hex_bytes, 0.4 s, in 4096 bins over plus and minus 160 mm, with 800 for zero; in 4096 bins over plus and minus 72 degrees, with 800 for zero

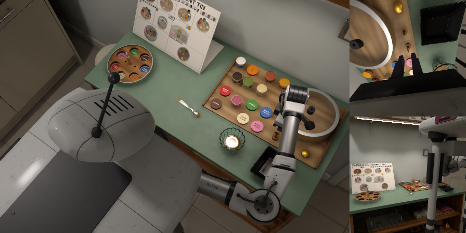R 299 1178 526, 0 100 0, -59 0 -81, 20. Base. Camera 1312, -8 89 44, 100 9 0

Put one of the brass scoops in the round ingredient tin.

7ED7FF8C1800800800D23804801800
